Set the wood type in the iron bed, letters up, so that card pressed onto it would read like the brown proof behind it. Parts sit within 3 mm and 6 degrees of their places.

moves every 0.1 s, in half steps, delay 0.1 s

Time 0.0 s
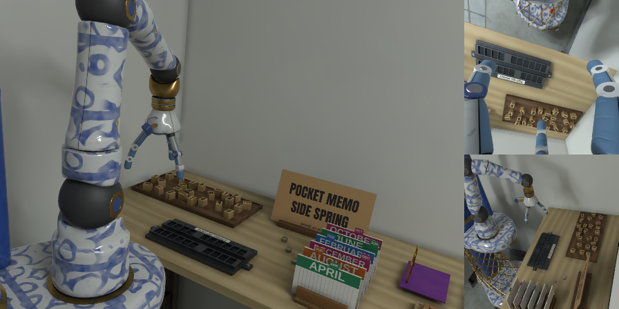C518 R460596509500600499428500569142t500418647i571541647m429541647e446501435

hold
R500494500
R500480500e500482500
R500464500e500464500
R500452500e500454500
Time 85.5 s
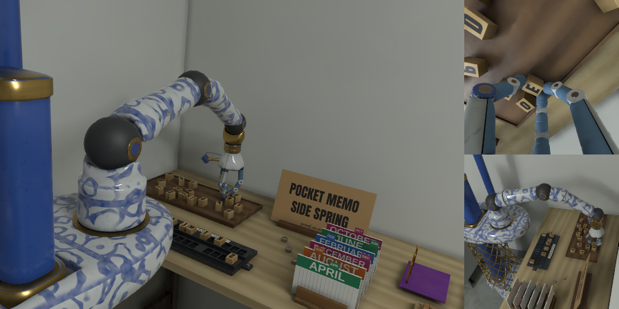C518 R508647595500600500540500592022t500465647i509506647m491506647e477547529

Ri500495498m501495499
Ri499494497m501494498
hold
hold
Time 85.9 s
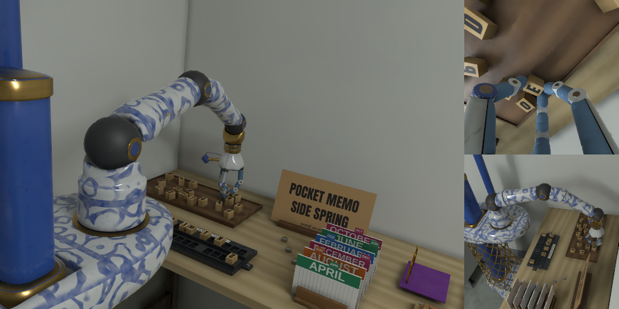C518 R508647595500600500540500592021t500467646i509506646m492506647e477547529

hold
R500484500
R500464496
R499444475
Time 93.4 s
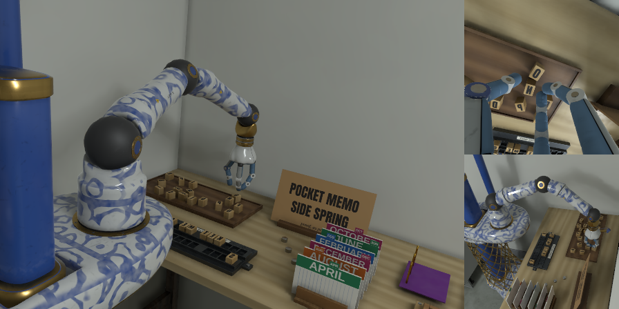C518 R518637586500600499574500433026t500457646i508505647m492505647e468542531

hold
hold
R503510501
R504522500
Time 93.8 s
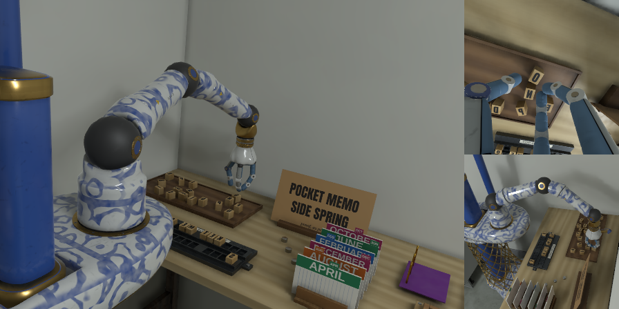C518 R518638587500600499573500431026t500457646i508505647m492505647e468543531

R504530500
R502530499
R500526500502502499500
R500520500
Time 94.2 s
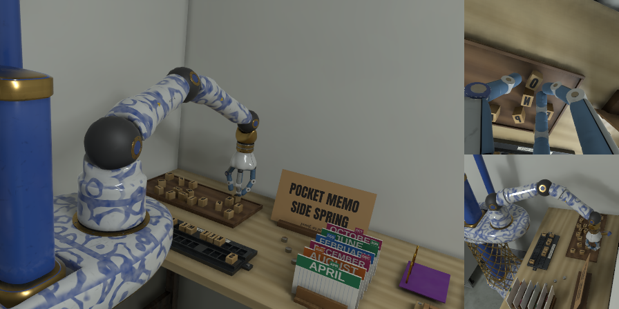C518 R519643587500600499573500431026t500457646i508505647m492505647e469547532

R500514500
R500508500
R500504500
hold
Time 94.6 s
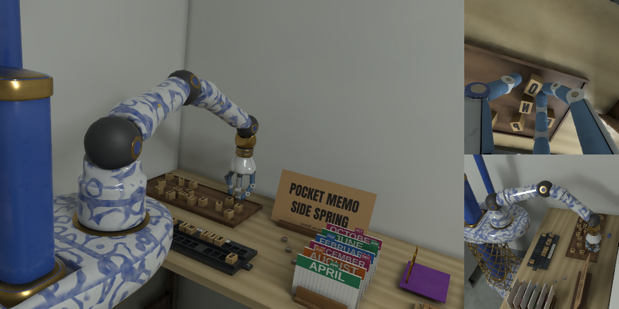C518 R519647587500600500572500431026t500457646i508505647m492505647e470548532

hold
hold
Rt500507501
hold
Rt500508500
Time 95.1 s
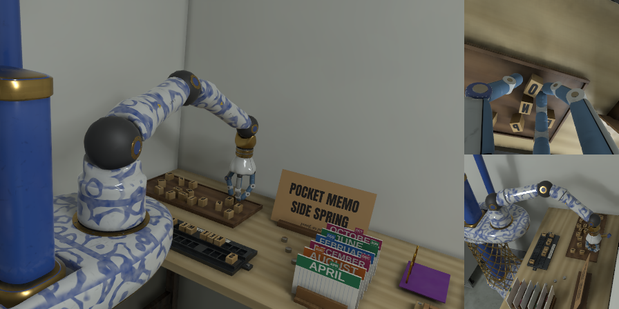C518 R519647587501600500572500431023t500461647i508505647m492505647e470549532

Rt500509499
Rt500509499
Rt500507500
Rt500505500
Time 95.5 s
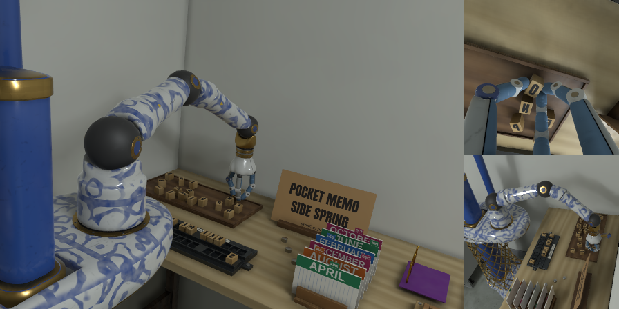C518 R519647587501600500572500431017t500471646i508505647m492505647e470548532

Rt500506500i501500500m500500499
Rt500508499m498500499
Rt500508498i501498500m497500499
Rt500507497i501497500m498498499
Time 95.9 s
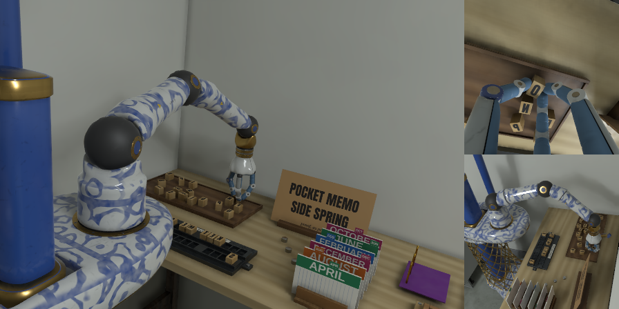C518 R519647587501600500572500431016t500474647i509507647m491507647e470548532

Rt500505497i501495499m499495499
R500496500t500503498i500493499m501493500
R500480500
R498462494
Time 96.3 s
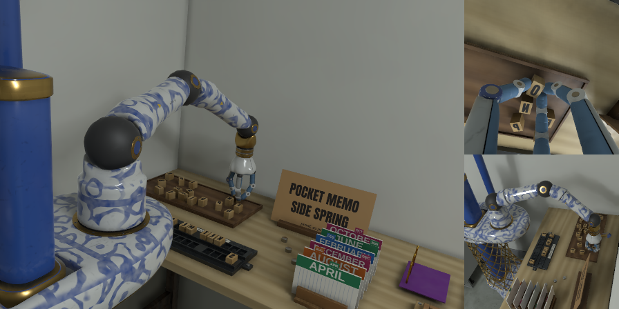C518 R519646587500600500572500431016t500473647i509505647m490505647e470548532

R499446470499496503500e485450489
R500440444500494504500
R500458412500492506500
R498484389499492509500
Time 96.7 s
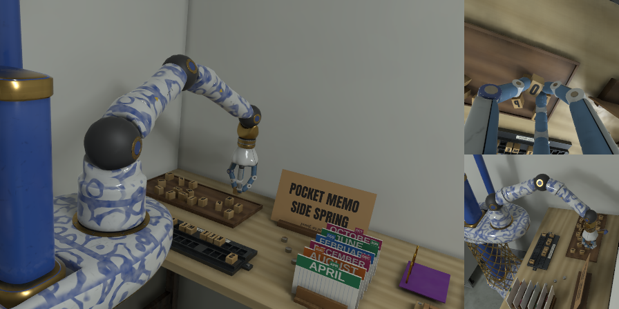C518 R519636579499600501574501433016t500472647i509504647m491504647e467538530

R498498379497492510500
R497502377499492509500
R499504376499490509500
R499504376498490507500
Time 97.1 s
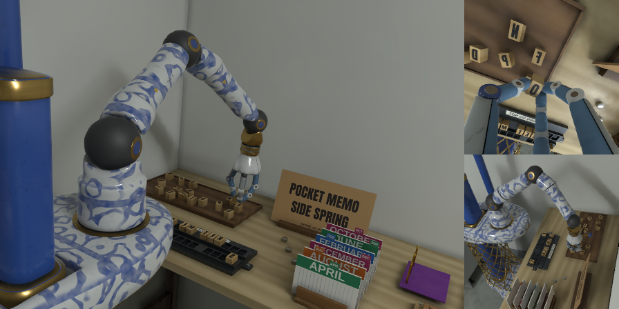C518 R518635554493600501578506437016t500472647i509504647m491504647e468523521

R499502376498490507500
R499502376499492509500
R499502376499492509500
R500504378499492509500e530478461
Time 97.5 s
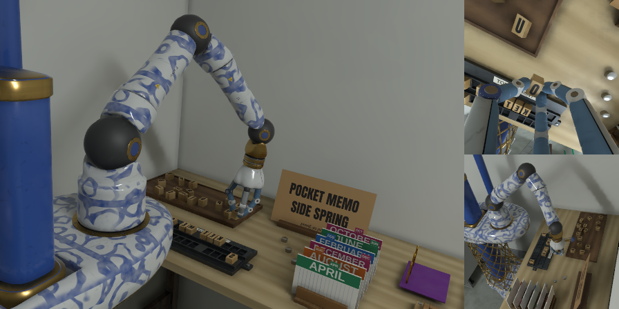C518 R518636528487599501581511443016t500472647i509504647m491504647e474513511

R500508382498492507500e531484462
R499512391498492507500
R499518419498494507500
R500522451500496504500
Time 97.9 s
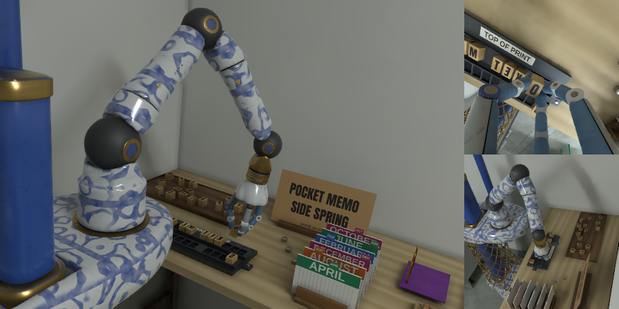C518 R517637505482598500584515448016t500472647i509504647m491504647e481509502

R501518480
hold
R500500500
hold
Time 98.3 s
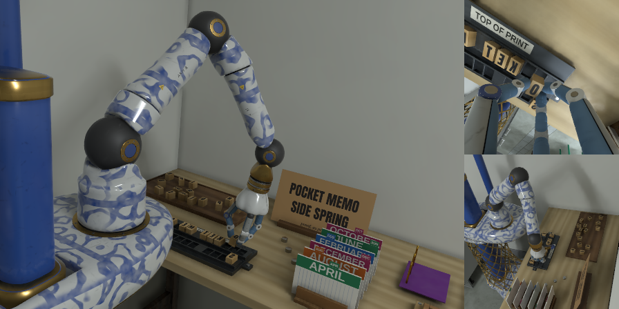C518 R517640501481598500584517449016t500472647i509504647m491504647e486510500

R500500500497500499500
R501504502495500498500
R501510504492502495500
R501514504492502497500
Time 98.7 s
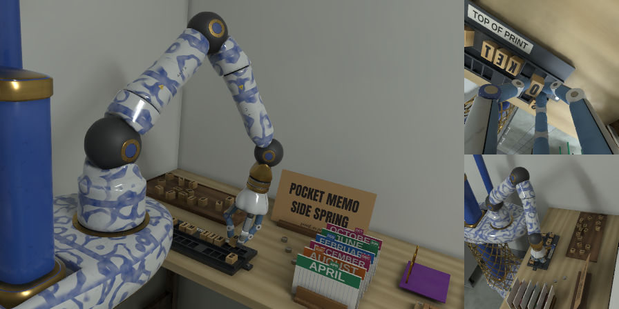C518 R518641501482598498584514448016t500472647i509504647m491504647e485510501

R501514502
R500510500
R500508500
R504504500
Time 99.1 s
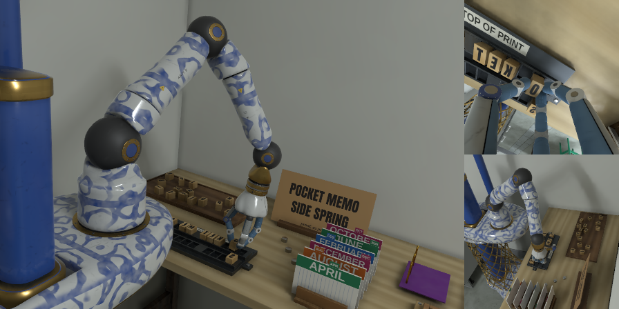C518 R518643501483598495584512447016t500472647i509504647m491504647e485513504

R507502502
R504502500502500493500
R497502499501500487500
R493504498501500480500
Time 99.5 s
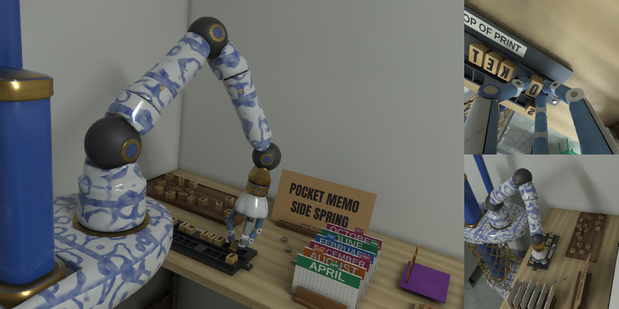C518 R518644501486599496584510447016t500471647i509503647m491504647e485513504

R493506498502500478500
R494506500501500480500
R495504498501502485500
R497504499501500491500
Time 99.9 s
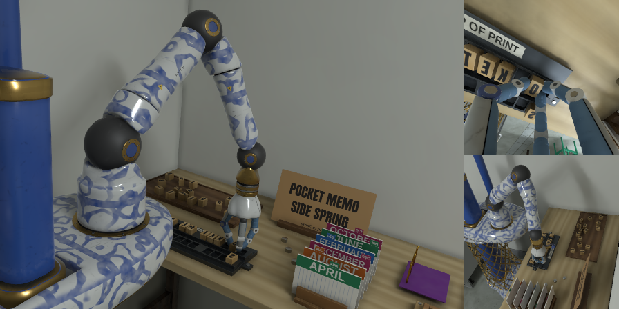C518 R517645501500600496585498447016t500471647i509503647m491504647e482510503

hold
R500500500
hold
Rt500492500i499502500m501502499
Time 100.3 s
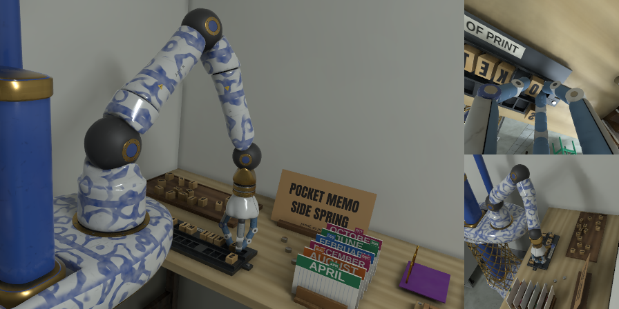C518 R517646501502600497585496447016t500471647i509503647m491504647e482509502

Rt500493499i499504499m501503499
Rt500494499i499505499m501504499
Rt500495500i500501500m500501500
Rt500498500i501499500m500499500
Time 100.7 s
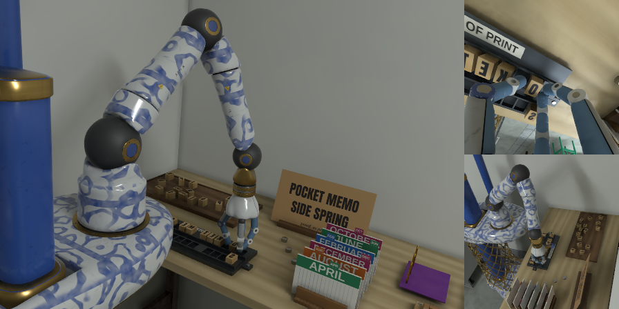C518 R517646501502600497585496447022t500464646i508507646m492507646e482509502

Rt500500501i501498500
hold
Rt500501500
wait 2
R502498499
R503494497
R501480497
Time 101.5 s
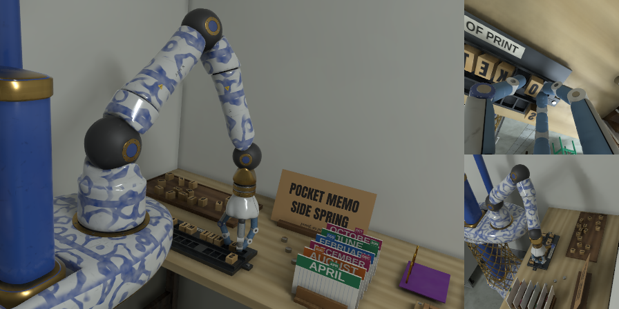C518 R517646501502600497585496447022t500464647i509505646m492506646e482509502

R500466504500496500500
R498456535498478501500
R497458570499456503500
R494472596499444503500
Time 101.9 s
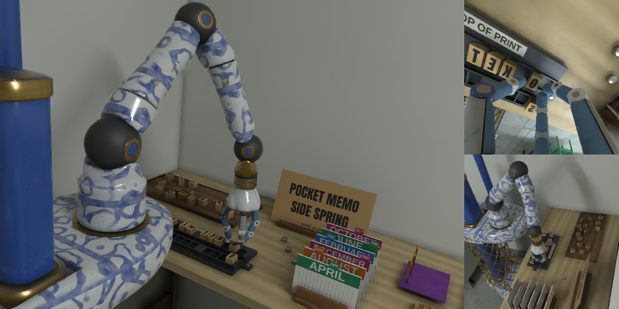C518 R518639504502600497588497453022t500464647i509505646m492506646e476506502

R492488608499440503500
R493498614501438502500
R493498616501438502500
R493498616501438502500
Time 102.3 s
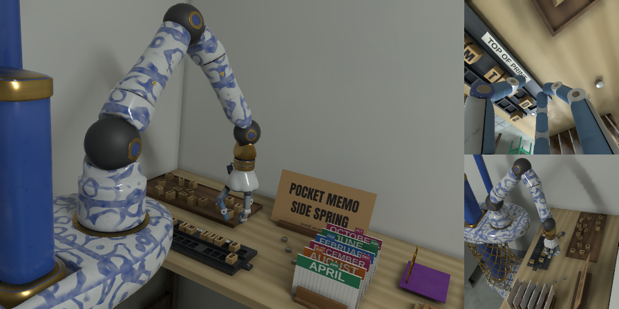C518 R516636525502600497600498494022t500464647i509505646m492506646e470508508

R491498615501438502500
R493498614503438501500
R493496614503438501500
R493498616503438501500
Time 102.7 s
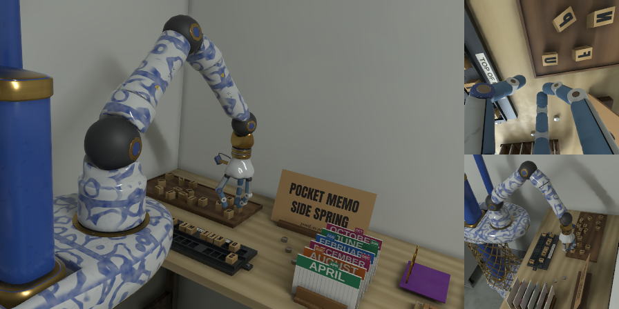C518 R514635549501600498592500538022t500464647i509505646m492506646e469514515

R493498614503440501500
R493500610503442501500
R494504601503446501500
R496512574503458501500
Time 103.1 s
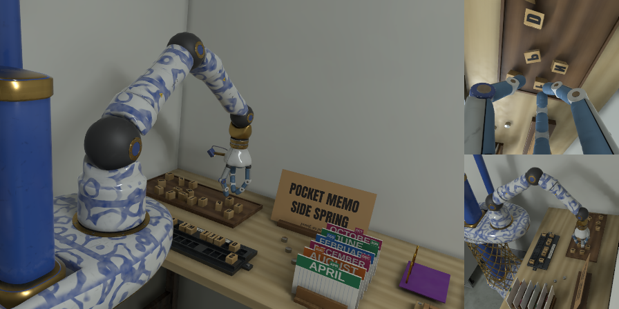C518 R513635573501600498567501574022t500464647i509505646m492506646e472525522

R498516546502472499500
R499512520502486499500
hold
hold
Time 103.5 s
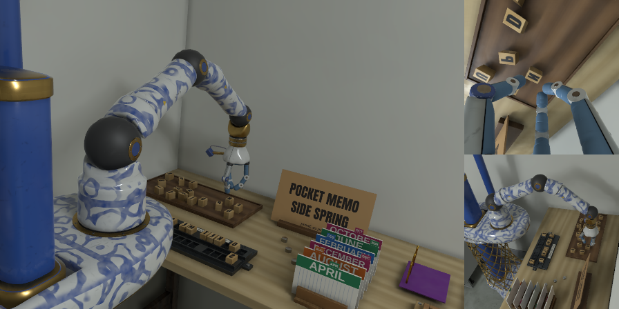C518 R512638585500600499549501587022t500464647i509505646m492506646e474534526

R500498500502500499500
hold
hold
Rt500493500
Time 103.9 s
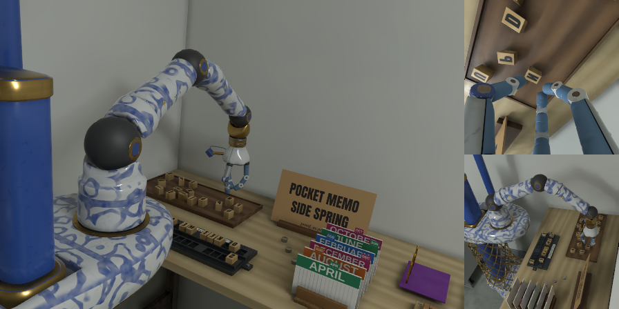C518 R512638585501600500548500588022t500464647i509505646m492506646e474534526

hold
hold
hold
hold
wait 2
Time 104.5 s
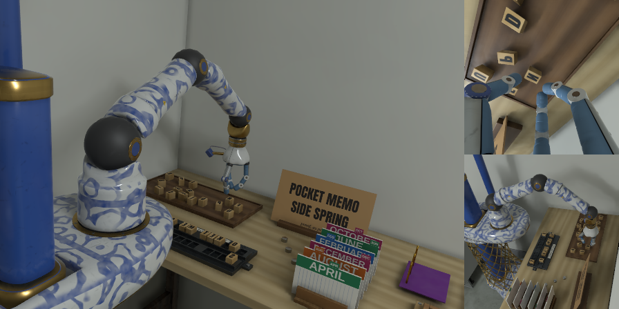C518 R512638585501600500548500588026t500457647i509505646m492506646e474534526

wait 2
R500512500501498502500
R499524498
R499530498
R500528500
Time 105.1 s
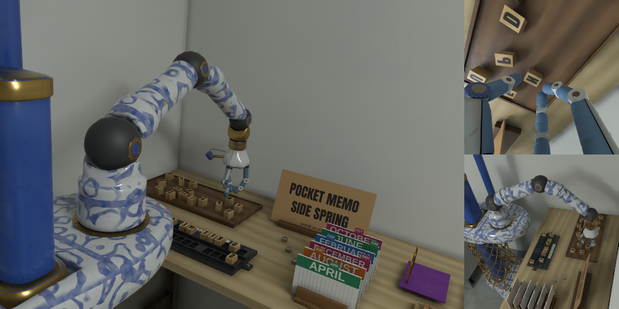C518 R512641585500600500548500588026t500457647i509505646m492506646e474535526

R500526500
R500520500
R500514500
R500508500
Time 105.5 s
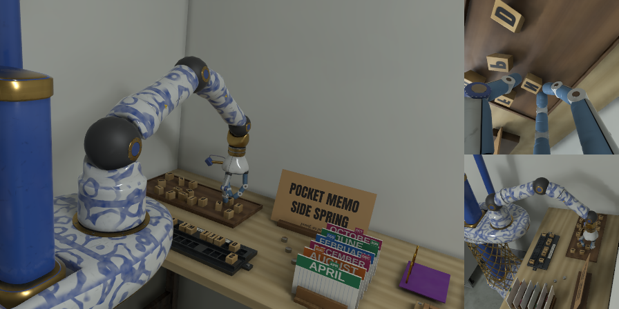C518 R512646585500600500548500588026t500457647i509505646m492506646e475538527

R500504500
hold
hold
Rt500509500
hold
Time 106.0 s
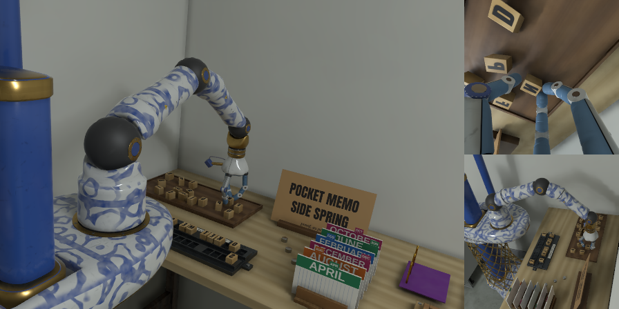C518 R512647585500600500548500588026t500457647i509505646m492506646e475539527

hold
Rt500504500i500499501
Rt500506500m499498501
Rt500508499i499497501m499497501
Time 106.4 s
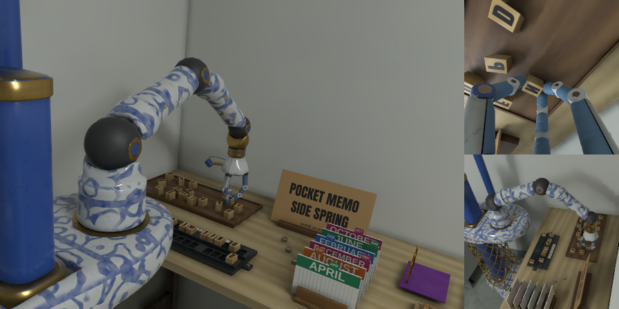C518 R512647585500600500548500588022t500465647i509506647m492506646e475539527

Rt500508498i498496500m498496501
Rt500508497i498495499m499495500
Rt500507497i499494497m499494498
Ri502495498
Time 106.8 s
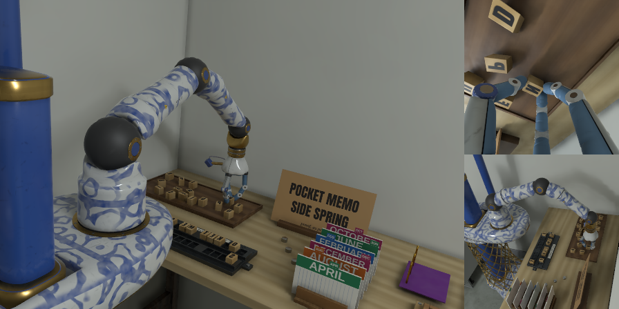C518 R512647585500600500548500588021t500466647i508506648m491506648e475539527

hold
hold
R500482500
R499464496e486476497
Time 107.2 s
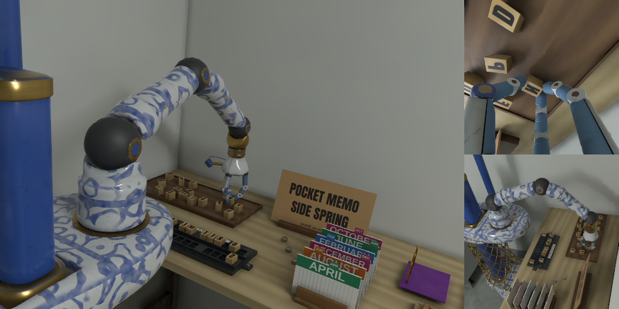C518 R512647585500600500548500588022t500465646i510505647m490505647e475539527

R486446482497500499500e477452490
R473438463497500497500t500499501i495503499m506500498e469432480
R457456437495500498500i494504499m508500497
R442482417492500497500i494504499m509500497
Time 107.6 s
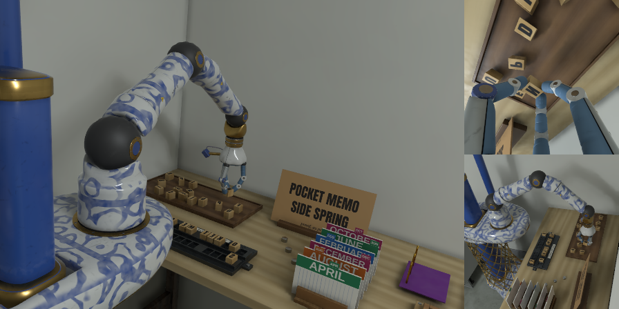C518 R508636579501600499548500588022t500466647i509504647m490506647e471529525

R434496407492500497500t500500501i497502500m507498498
R434500406490500497500t500502500i500500501m503497499
R434502406490502497500t500503499i501499500m499498500
R446504422492502497500t500505498m498498500
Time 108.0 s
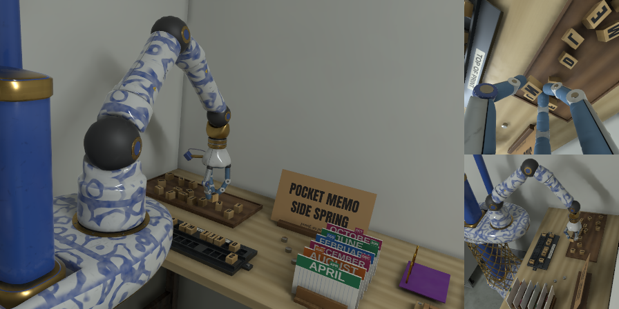C518 R495635560504600494548503588020t500465648i508506647m494506647e462515518

R472502460t500504498i500499499m496497500
Rt500504498m496495500
R500500500t500503498m497494499
Rm500493497
